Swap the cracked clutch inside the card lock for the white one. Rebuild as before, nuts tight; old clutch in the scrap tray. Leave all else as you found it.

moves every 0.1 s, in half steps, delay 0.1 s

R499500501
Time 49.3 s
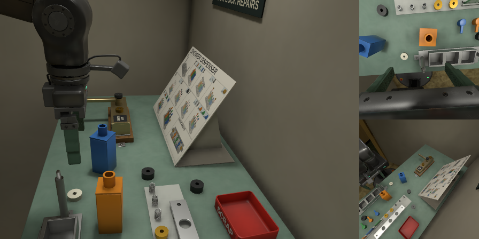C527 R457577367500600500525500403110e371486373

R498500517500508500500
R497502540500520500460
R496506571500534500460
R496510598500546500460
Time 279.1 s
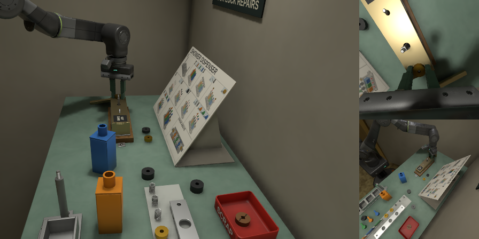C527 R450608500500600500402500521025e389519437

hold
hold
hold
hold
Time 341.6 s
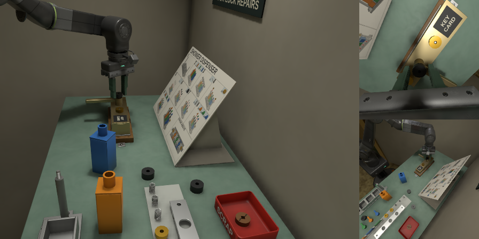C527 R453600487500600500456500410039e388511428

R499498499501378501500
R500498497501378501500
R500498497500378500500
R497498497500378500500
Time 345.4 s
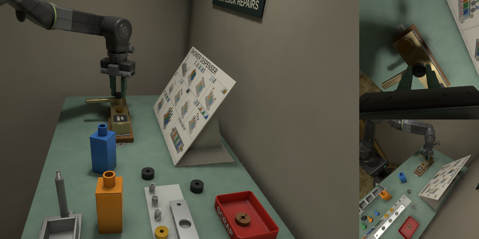C527 R453600487500600501593500464027e389511427

R499498499500622500500
R497498497500622500500
R497498497500622500500
R499498499500622500500
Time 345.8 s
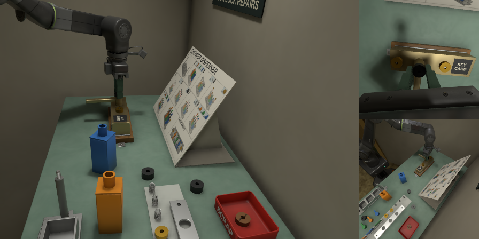C527 R453600487500600501531501405027e388511427

R499498499499622501500
R499498499499622501500
R499498499500622500500
R499498499500622500500
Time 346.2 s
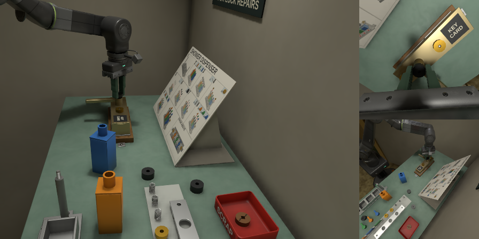C527 R453600487500600500436501423027e388511427

R499498499500624500500
R499498499500624500500
R499498499500620500500
R499498499500602500500
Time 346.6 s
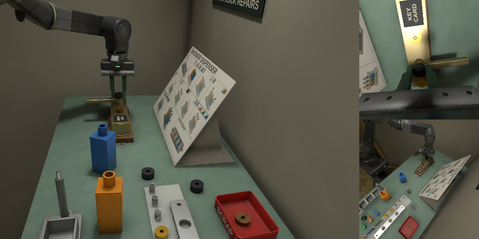C527 R453600486500600500400500492027e388511427

R499498499500580500512
R499498499500546500500
R499498499500518500500
hold
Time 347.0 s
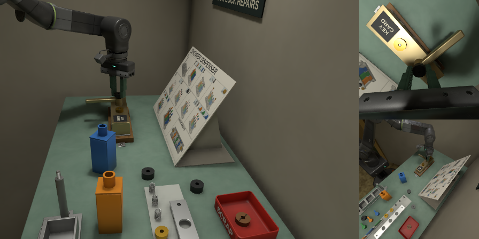C527 R453600487500600500408500539037e388511427

hold
hold
R498498496500468500500
R500498497500434500500
R500498497500406500500
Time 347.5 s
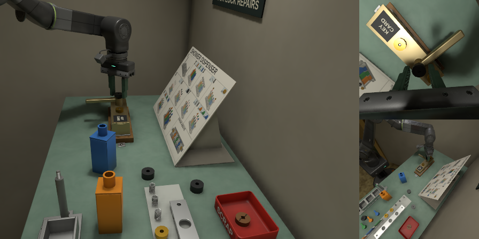C527 R453600487500600500405500532039e388511427

R499498499500388500500
R497498497500380500500
R497498497501378501500
R500498497501378501500
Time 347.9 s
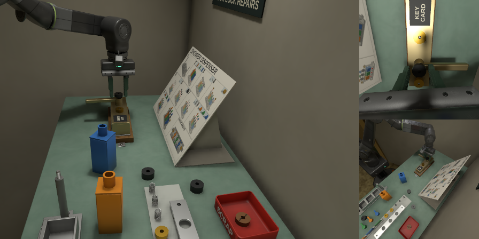C527 R453601487500600500410500457039e388511427

R500498497500378500500
R499498499500378500500
R499498499500378500500
R500498497500378500500
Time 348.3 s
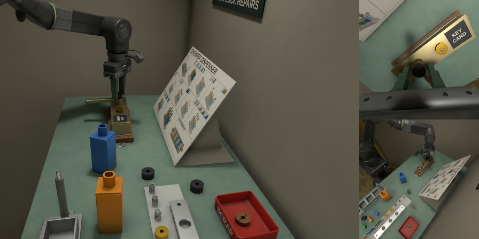C527 R453601487500600500478500403039e388511427

R498498496500378500500
R497498497500378500500
R499496499500378500500
R499498499500378500500
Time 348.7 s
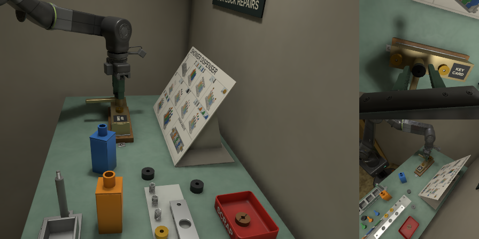C527 R453601486500600500562500422039e388511427

R499498499500378500500
R497498497500376500500
R500498497500376500500
R500498497500378500500
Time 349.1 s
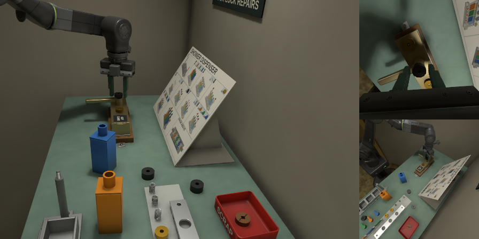C527 R453600487500600500600500500039e388511428

R500498497500378500500
R497498497501378501500
R497498497501378501500
R500498497500378500500
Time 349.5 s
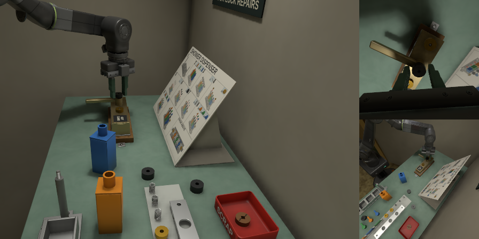C527 R453600487500600500553500585039e389511427

R500498497501380499500
R499498499500396500500
R497496497500420500461
R499498499500454500500
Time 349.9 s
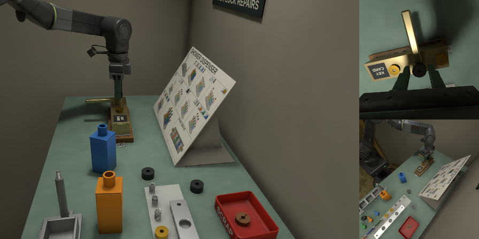C527 R453600486500600500483500598039e389511428

hold
hold
hold
hold
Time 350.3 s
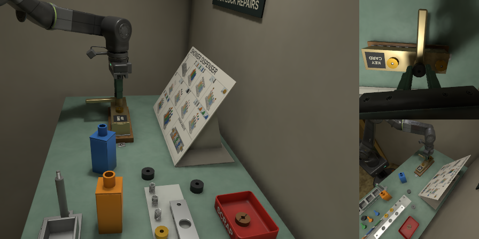C527 R453600487500600500463500593027e389511428

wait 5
R500500497
hold
hold
R500500497500530500500
R500500497500564500500
R500500497501594499500
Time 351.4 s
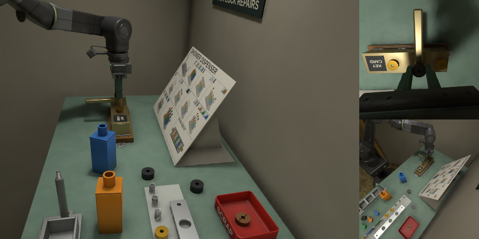C527 R453600487500600500477500597027e389511428

R500500497501612499500
R500500497500622500500
R500500497500624500500
R500500497500622500500
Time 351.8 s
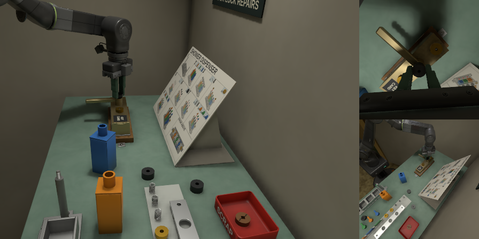C527 R453600487500600500555500583027e389511428

R500500497499622499500
R500500497499622499500
R500500497499624499500
R500500497499624499500
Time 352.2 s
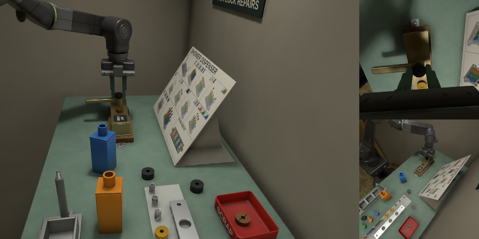C527 R453600487500600501600500497027e389511427

R500500497499622499500
R500500497499622499500
R500500497499622499500
R500500497497622500500
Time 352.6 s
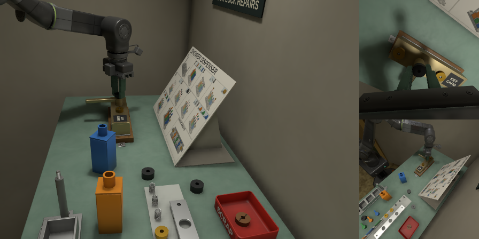C527 R453601487500600501560501420027e389511427

R500500497497622500500
R500500497497622500500
R500500497499622499500
R500500497499622499500
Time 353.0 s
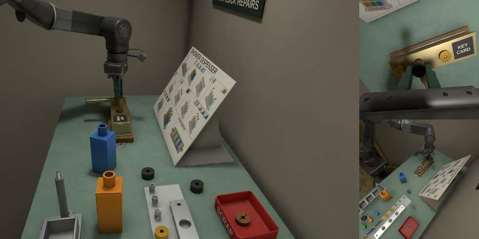C527 R453601487500600501486501401027e389511427

R500500497499624501500
R500500497499624501500
R500500497499622501500
R500500497499622501500
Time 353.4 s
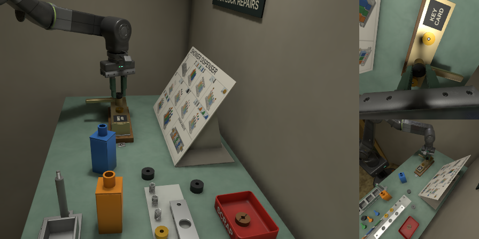C527 R453601487500600501414501449027e388511427

R500500497499620501500
R500500497499604501500
R500500497499580501512
R500500497500546500500
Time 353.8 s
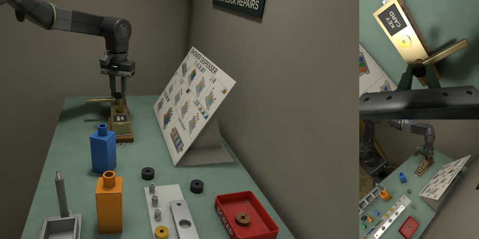C527 R453601487500600500404500527027e388511427

R500500497500518500500
hold
hold
hold
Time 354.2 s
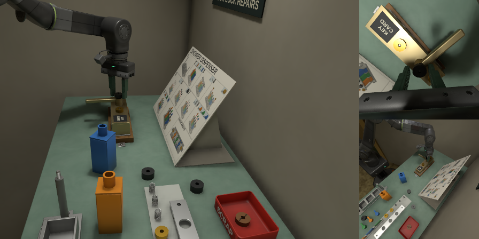C527 R453601486500600500408500540039e389511427

hold
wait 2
R499498499500468500500
R499496499500434500500
R497498497500406500500
